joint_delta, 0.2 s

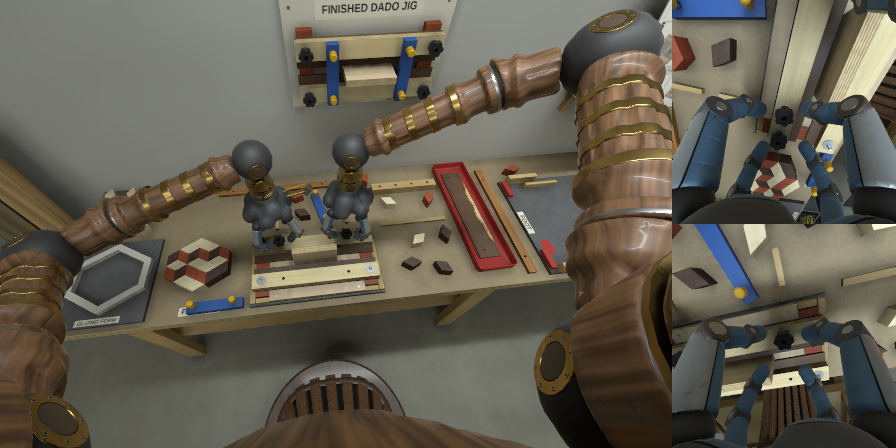R joints 33 99 -118 118 86 -61 -129, 556 -98 91, -1 0 -100, -85 -53 1, 72, tips 0 -46 179, 46 0 178, 0 45 179, -46 0 179. L joints 44 63 -93 119 65 -99 131, 556 109 92, 0 0 -100, -52 -85 0, 72, tips 0 45 179, 46 0 179, 0 -46 178, -46 0 179. Torso joints 441. Base. Camera 108 -8 783, 55 -7 -83, -13 -99 0

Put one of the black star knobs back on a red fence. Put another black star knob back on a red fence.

R498494495498492502503480t500511500i489500500m500488500r512500500 L502496494497493504496481t500488500i488500500m500511500r512500500 B500500500
